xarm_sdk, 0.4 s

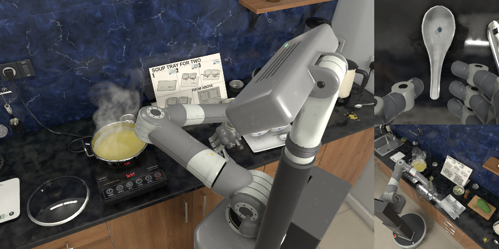R 401 -352 55, 23 -11 -97, 42 91 0, 36, tips 0 -31 176, 30 29 178, 0 28 178, -30 29 178. Base. Camera -147 517 1086, 50 -56 -66, -75 -66 -1
arm.set_servo_cartesian([400.6, -352.0, 54.9, 179.9, 14.8, 154.9])
arm.set_gripper_position(201)
arm.move_thumb(0.0, -30.9, 176.3)
arm.move_index(30.3, 28.6, 178.2)
arm.move_middle(0.0, 28.5, 178.0)
arm.move_ring(-30.3, 28.5, 178.3)
base.move(0.0, 0.0, 0.0)

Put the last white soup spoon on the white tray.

arm.set_servo_cartesian([400.6, -350.7, 40.1, 180.0, 14.9, 154.9])
arm.set_gripper_position(202)
arm.move_thumb(0.0, -31.1, 176.3)
arm.move_index(30.3, 28.6, 178.1)
arm.move_middle(0.0, 28.6, 177.9)
arm.move_ring(-30.3, 28.6, 178.3)
